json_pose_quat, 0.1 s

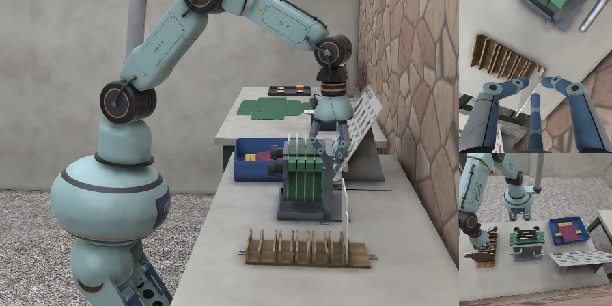R 528 -167 1027, 4 1 -100, 100 0 4, 26, tips 0 -21 146, 18 10 146, -18 10 146. Base. Camera 455 -1629 1429, -12 96 -26, 99 12 -1
{"arm": {"position": [0.528, -0.167, 1.027], "rotation": [0.011, 0.706, 0.708, 0.016], "gripper": 0.026, "thumb": [0.000, -0.021, 0.146], "index": [0.018, 0.010, 0.146], "middle": [-0.018, 0.010, 0.146]}, "base": [0.000, 0.000, 0.000]}

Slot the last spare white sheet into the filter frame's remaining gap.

{"arm": {"position": [0.546, -0.221, 1.016], "rotation": [0.008, 0.706, 0.708, 0.006]}}
